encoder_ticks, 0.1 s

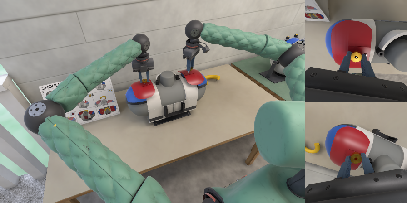R joints 103 38 -82 101 103 -103 -151, 754 -126 321, -1 0 -100, -59 81 1, 29. L joints 108 39 -92 100 105 -97 -129, 773 144 297, 0 1 -100, -18 -98 -1, 27. Torso joints 477. Base. Camera 26 316 827, 71 -20 -67, -32 -95 -6
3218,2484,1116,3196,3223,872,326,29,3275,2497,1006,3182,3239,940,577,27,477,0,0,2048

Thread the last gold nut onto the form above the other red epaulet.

3215,2479,1114,3167,3212,870,287,18,3256,2496,1030,3180,3232,924,307,18,477,0,0,2048
